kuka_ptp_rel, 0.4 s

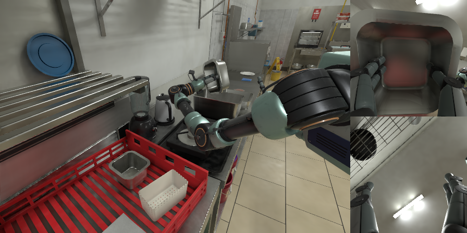R joints 24 -3 56 160 -93 169, 563 -141 1351, 10 29 95, -99 15 6, 126, tips 0 -83 141, 12 81 143, -12 82 143. L joints 40 12 62 -63 87 -143, 631 122 1384, 8 -95 30, -92 4 38, 87, tips 0 47 149, 12 -58 149, -12 -57 149. Torso joints 942. Camera -162 573 1628, 85 -24 -47, -28 -96 0

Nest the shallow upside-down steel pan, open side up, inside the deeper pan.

L: PTP_REL {A1 -5.66, A2 11.60, A3 1.94, A4 -2.18, A5 -1.72, A6 10.92}
L: GRIP(126.1)
L: SET_middle({middle_x 0.0, middle_y -0.9, middle_z -0.4})
